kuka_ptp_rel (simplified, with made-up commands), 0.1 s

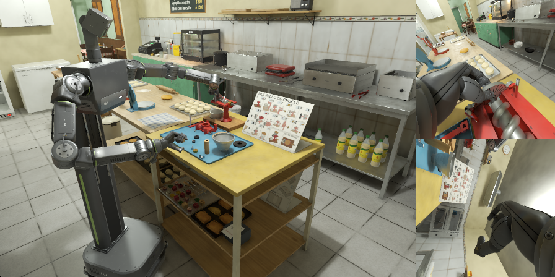R joints 27 45 -58 105 -102 -15 87, 552 -78 222, 97 17 -19, -7 89 45, 26, tips 13 13 91, 13 66 91, 6 37 62, -8 34 56, -18 33 50. L joints 64 70 -79 47 43 -79 140, 409 768 201, 24 41 -88, 80 -60 -6, 6, tips 14 -29 105, 20 -49 105, 8 -47 105, -9 -36 47, -18 -35 43. Torso joints 899. Base. Camera 1056 -1084 765, -33 84 -42, 93 35 -3

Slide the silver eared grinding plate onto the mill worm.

R: GRIP(26.5)
L: PTP_REL {A1 -0.01, A2 0.06, A3 0.00, A4 0.11, A5 0.01, A6 -0.03, A7 0.04}
L: GRIP(9.5)
L: SET_thumb({thumb_x 0.0, thumb_y 1.1, thumb_z 0.1})
L: SET_index({index_x 0.1, index_y -1.1, index_z 0.1})
L: SET_middle({middle_x 0.0, middle_y -1.2, middle_z 0.1})
